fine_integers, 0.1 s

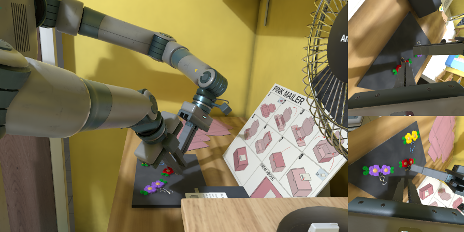R 593 15 60, 30 57 -76, 37 67 65, 13. L 571 77 48, -34 -41 -85, -39 -76 52, 2. Base. Camera 677 -667 416, -15 94 -30, 98 17 5
59282,1512,6031,6938,27190,10018,1303,57065,7711,4754,25348,-6520,-3186,192,0,0,0

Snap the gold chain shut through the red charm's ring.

59436,-1916,6837,6976,27225,10096,1303,57919,6990,4759,27572,-6600,-3279,0,-3,-5,2
